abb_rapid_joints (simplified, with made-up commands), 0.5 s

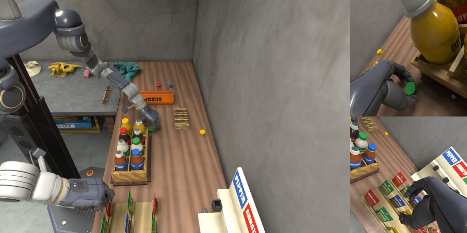R joints 99 68 -78 108 89 -74 -29, 390 -371 244, 0 -1 -100, 84 55 0, 37, tips 15 21 125, 23 73 125, 6 73 126, -10 40 66, -21 39 60. L joints 91 35 -121 103 15 -49 23, 416 175 15, 0 0 -100, -96 26 0, 29, tips 15 -25 125, 23 -68 126, 7 -70 125, -10 -40 66, -21 -39 60. Torso joints 655. Base. Camera 636 -624 834, -8 75 -66, 99 14 4
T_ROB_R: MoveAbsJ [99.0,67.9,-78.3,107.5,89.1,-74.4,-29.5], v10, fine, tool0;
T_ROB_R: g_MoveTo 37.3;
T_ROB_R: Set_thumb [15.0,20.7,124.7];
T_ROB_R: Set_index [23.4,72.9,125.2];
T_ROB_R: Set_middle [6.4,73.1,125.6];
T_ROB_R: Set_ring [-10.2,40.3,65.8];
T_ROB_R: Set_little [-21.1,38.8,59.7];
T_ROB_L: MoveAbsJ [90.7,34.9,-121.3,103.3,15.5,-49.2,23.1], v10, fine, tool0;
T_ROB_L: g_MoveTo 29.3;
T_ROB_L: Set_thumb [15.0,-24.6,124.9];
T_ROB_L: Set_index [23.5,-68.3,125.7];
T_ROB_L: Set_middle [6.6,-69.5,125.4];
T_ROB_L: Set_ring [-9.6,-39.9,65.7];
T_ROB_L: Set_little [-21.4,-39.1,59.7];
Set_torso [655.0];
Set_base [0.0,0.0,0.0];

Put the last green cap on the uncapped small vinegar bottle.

T_ROB_R: MoveAbsJ [98.8,67.9,-78.3,107.4,89.1,-74.4,-29.4], v10, fine, tool0;
T_ROB_R: g_MoveTo 37.5;
T_ROB_R: Set_thumb [15.4,21.3,124.5];
T_ROB_R: Set_index [23.3,72.8,125.2];
T_ROB_R: Set_middle [6.4,73.7,125.6];
T_ROB_R: Set_ring [-10.2,40.2,65.7];
T_ROB_R: Set_little [-20.7,38.8,59.8];
T_ROB_L: MoveAbsJ [90.7,34.9,-121.4,102.9,15.4,-48.9,23.1], v10, fine, tool0;
T_ROB_L: g_MoveTo 10.0;
T_ROB_L: Set_thumb [15.8,-37.9,122.3];
T_ROB_L: Set_index [22.7,-60.4,124.1];
T_ROB_L: Set_middle [6.6,-63.2,123.9];
T_ROB_L: Set_ring [-9.6,-40.9,63.7];
T_ROB_L: Set_little [-21.4,-39.1,57.7];
